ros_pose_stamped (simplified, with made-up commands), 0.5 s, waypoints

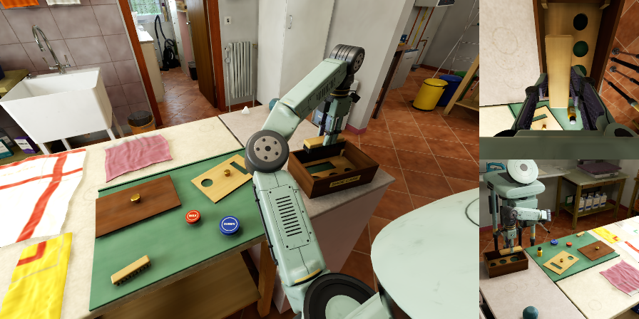R 635 -356 165, 1 0 -100, -99 17 -1, 40. Base. Camera 204 181 567, 71 -34 -62, -45 -89 -3
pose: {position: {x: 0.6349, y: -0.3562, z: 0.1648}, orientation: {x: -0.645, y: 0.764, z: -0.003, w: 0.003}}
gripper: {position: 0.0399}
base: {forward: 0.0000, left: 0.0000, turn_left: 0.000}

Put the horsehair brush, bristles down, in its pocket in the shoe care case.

pose: {position: {x: 0.6339, y: -0.3549, z: 0.1232}, orientation: {x: -0.645, y: 0.764, z: -0.004, w: 0.003}}
gripper: {position: 0.0344}
base: {forward: 0.0001, left: -0.0001, turn_left: 0.000}
